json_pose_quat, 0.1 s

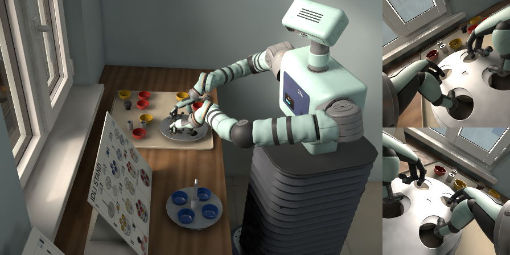R 415 -351 24, 11 33 -94, 96 -27 2, 26, tips 13 12 91, 13 66 92, 5 37 63. L 438 -268 25, -8 -33 -94, -96 27 -2, 27, tips 14 -12 90, 13 -66 91, 5 -36 62. Base. Camera 841 1094 1070, -25 -77 -58, -96 28 5
{"right": {"position": [0.415, -0.351, 0.024], "rotation": [0.096, -0.783, -0.596, -0.146], "gripper": 0.026, "thumb": [0.013, 0.012, 0.091], "index": [0.013, 0.066, 0.092], "middle": [0.005, 0.037, 0.063]}, "left": {"position": [0.438, -0.268, 0.025], "rotation": [0.132, 0.593, -0.787, 0.111], "gripper": 0.027, "thumb": [0.014, -0.012, 0.090], "index": [0.013, -0.066, 0.091], "middle": [0.005, -0.036, 0.062]}, "base": [0.000, 0.000, 0.000]}

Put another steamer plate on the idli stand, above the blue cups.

{"right": {"position": [0.415, -0.351, 0.022], "gripper": 0.027, "thumb": [0.013, 0.013, 0.090], "middle": [0.005, 0.037, 0.062]}, "left": {"position": [0.437, -0.268, 0.022], "index": [0.013, -0.066, 0.092], "middle": [0.005, -0.037, 0.062]}}
